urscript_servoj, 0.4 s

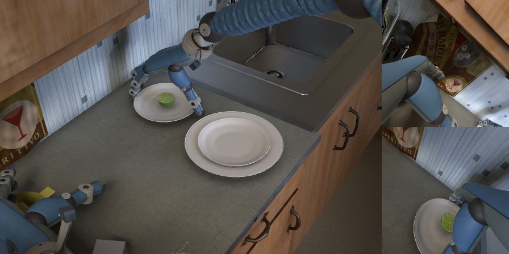R joints 96 25 33 46 -27 -22 -19, 950 -397 16, 1 3 -100, 98 19 1, 154, tips 27 -39 185, 37 183 190, 7 182 191, -22 180 186. L joints 120 32 20 112 -34 48 56, 784 149 231, 41 -86 -31, -90 -44 2, 154, tips 26 17 196, 37 -167 199, 7 -168 200, -22 -169 194. Torso joints 392. Camera 146 509 939, 47 -60 -65, -80 -60 -3
servoj([1.6816, 0.4338, 0.5680, 0.8008, -0.4643, -0.3799, -0.3257]) # right
rq_move(0) # right
set_thumb([0.027, -0.039, 0.185]) # right
set_index([0.037, 0.183, 0.190]) # right
set_middle([0.007, 0.182, 0.191]) # right
set_ring([-0.022, 0.180, 0.186]) # right
servoj([2.0945, 0.5528, 0.3575, 1.9607, -0.5925, 0.8396, 0.9726]) # left
rq_move(0) # left
set_thumb([0.026, 0.017, 0.196]) # left
set_index([0.037, -0.167, 0.199]) # left
set_middle([0.007, -0.168, 0.200]) # left
set_ring([-0.022, -0.169, 0.194]) # left
set_torso([0.392])

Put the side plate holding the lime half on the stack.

servoj([1.6785, 0.4366, 0.5688, 0.8080, -0.4656, -0.3668, -0.3277]) # right
set_thumb([0.026, -0.034, 0.186]) # right
set_index([0.037, 0.177, 0.192]) # right
set_middle([0.007, 0.179, 0.192]) # right
set_ring([-0.022, 0.177, 0.189]) # right
servoj([2.0940, 0.5529, 0.3577, 1.9597, -0.5929, 0.8388, 0.9733]) # left
